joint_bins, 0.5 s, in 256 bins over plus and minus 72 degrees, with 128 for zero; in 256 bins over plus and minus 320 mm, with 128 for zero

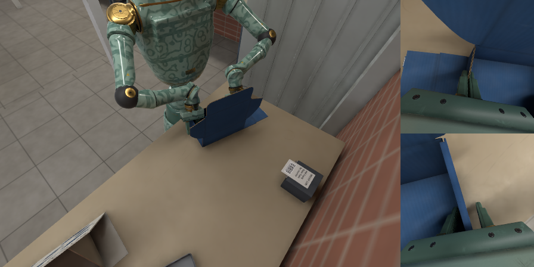R joints 66 27 -108 110 66 -105 138, 380 -135 23, 36 -22 -91, -17 -97 17, 40. L joints 56 36 -88 111 49 -86 99, 444 113 55, 48 -8 -87, -17 -98 0, 2. Torso joints 387. Base. Camera 917 -411 836, -50 30 -81, 54 84 -2

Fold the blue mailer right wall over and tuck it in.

136 133 136 130 142 140 107 83 128 128 128 129 128 128 128 1 128 128 128 128
